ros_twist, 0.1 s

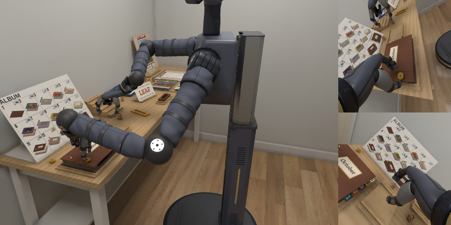R 522 42 929, 24 4 -97, 96 15 24, 57, tips 15 11 124, 23 82 125, 6 83 125, -10 40 66, -21 39 60. L 508 326 877, 0 0 -100, -28 96 0, 40, tips 15 -19 124, 24 -74 125, 6 -75 125, -10 -42 59, -22 -40 53. Base. Camera 48 1151 1436, 14 -91 -40, -99 -15 -1

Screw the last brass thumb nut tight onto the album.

right_twist: {linear: {x: 0.000, y: 0.000, z: 0.000}, angular: {x: 0.00, y: 0.00, z: 0.00}}
right_gripper: {position: 0.056}
right_thumb: {thumb_x: 0.000, thumb_y: 0.000, thumb_z: 0.000}
right_index: {index_x: 0.000, index_y: 0.000, index_z: 0.000}
right_middle: {middle_x: 0.000, middle_y: 0.000, middle_z: 0.000}
right_ring: {ring_x: 0.000, ring_y: 0.000, ring_z: 0.000}
right_little: {little_x: 0.000, little_y: 0.000, little_z: 0.000}
left_twist: {linear: {x: 0.106, y: -0.018, z: -0.005}, angular: {x: 0.00, y: 0.00, z: 1.03}}
left_gripper: {position: 0.048}
left_thumb: {thumb_x: 0.000, thumb_y: 0.000, thumb_z: 0.000}
left_index: {index_x: 0.000, index_y: 0.000, index_z: 0.000}
left_middle: {middle_x: 0.000, middle_y: 0.000, middle_z: 0.000}
left_ring: {ring_x: 0.000, ring_y: -0.006, ring_z: -0.011}
left_little: {little_x: 0.000, little_y: 0.000, little_z: 0.000}
cmd_vel: {linear: {x: 0.000, y: 0.000}, angular: {z: 0.00}}
